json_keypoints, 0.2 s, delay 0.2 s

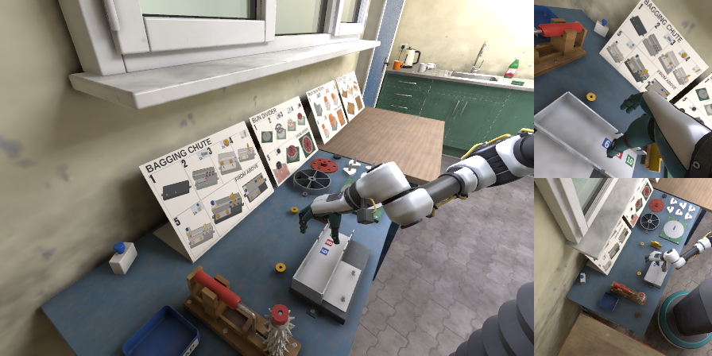R 324 -414 112, 0 -1 -100, 83 -56 0, 75, tips 15 2 126, 24 92 126, 6 93 126, -10 40 66, -22 39 60. Base. Camera 535 22 586, -11 -83 -55, -99 11 4
{"arm": {"points": [324.1, -412.7, 232.2, 284.7, -387.1, 112.0, 363.6, -439.9, 112.4], "thumb": [15.1, 2.3, 126.3], "index": [23.7, 91.6, 125.8], "middle": [5.9, 92.8, 125.6], "ring": [-9.8, 40.0, 66.0], "little": [-21.7, 38.7, 60.2]}, "base": [0.0, 0.0, 0.000]}

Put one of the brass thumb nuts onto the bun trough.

{"arm": {"points": [343.8, -491.1, 225.7, 309.5, -479.2, 105.7, 377.7, -502.8, 105.6], "thumb": [15.2, 12.4, 125.0], "index": [23.7, 76.3, 125.7], "middle": [5.9, 79.3, 125.6], "ring": [-9.5, 39.8, 66.0], "little": [-21.5, 38.7, 60.1]}, "base": [0.1, 0.0, 0.000]}
